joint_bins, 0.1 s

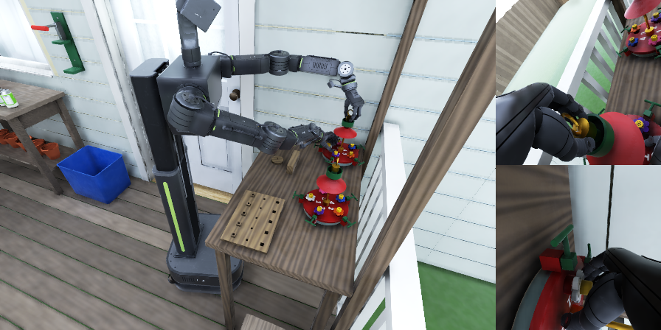R joints 64 -9 -93 43 21 -23 2, 652 154 49, 70 -12 -70, 23 97 6, 45, tips 8 12 104, 14 70 105, 3 69 105, -10 70 102, -23 71 92. L joints 90 22 -93 40 118 -61 -47, 692 141 226, 0 0 -100, -52 86 0, 20, tips 13 -22 104, 20 -56 106, 5 -55 105, -9 -35 47, -18 -35 43. Torso joints 768. Base. Camera 318 -921 774, -6 78 -62, 100 7 0

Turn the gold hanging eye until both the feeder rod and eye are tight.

128 128 128 128 128 128 128 144 128 128 128 128 128 128 128 128 128 128 128 128 128 128 128 140 132 106 151 103 146 197 73 128 128 128 128 127 128 128 128 128 128 128 128 128 128 128 128 128 128 128
